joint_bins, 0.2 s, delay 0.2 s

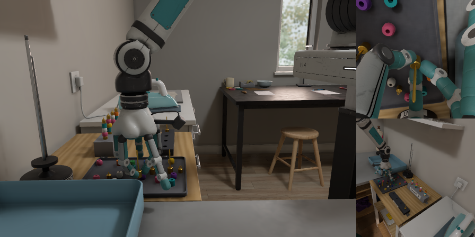R joints -9 53 88 0 38 -7, 643 89 50, 0 0 -100, 96 26 0, 9, tips 0 -13 145, 95 -31 143, 8 10 145, -7 10 146, -95 -31 143. Torso joints 748. Base. Camera 632 669 313, -14 -96 -24, -99 15 -2

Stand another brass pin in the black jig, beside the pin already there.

133 118 136 128 130 126 0 128 128 128 128 128 128 128 128 128 128 128 128 128 128 128 128 128 128 128
